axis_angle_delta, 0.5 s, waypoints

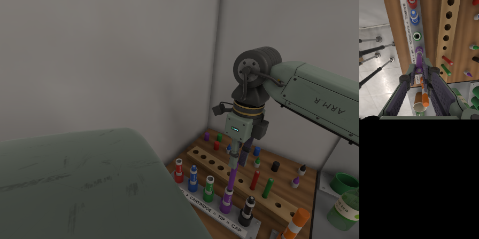R 486 307 1032, 0 0 -100, 96 29 0, 14. Base. Camera 198 80 1364, 39 76 -52, 89 -46 0

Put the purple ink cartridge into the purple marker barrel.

position: 0.0 0.1 -4.8; rotation: 0.79 -0.62 0.00 0.5; gripper: 1.0
base: 0.0 0.0 0.0
